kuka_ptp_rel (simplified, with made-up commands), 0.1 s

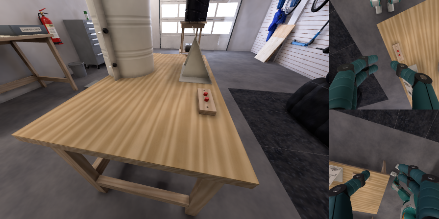R joints 136 77 -76 75 -73 114 -1, 544 -328 1084, -1 1 -100, -84 -54 0, 59, tips 0 -39 146, 12 37 147, -12 38 147. L joints 136 29 -58 72 103 -114 -22, 474 -58 1075, 0 -1 -100, 19 98 -1, 25, tips 0 22 145, 12 -21 146, -12 -20 146. Torso joints 359. Base. Head 26 38. Camera 170 38 893, 71 35 -61, 44 -90 0

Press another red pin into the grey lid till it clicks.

R: PTP_REL {A1 1.21, A2 0.28, A3 -0.62, A4 0.22, A5 0.32, A6 0.07, A7 0.16}
R: GRIP(59.6)
L: PTP_REL {A1 0.81, A2 0.25, A3 -0.19, A4 0.29, A5 0.42, A6 -0.01, A7 0.34}
L: GRIP(25.7)
SET_torso({t1 -7.2})
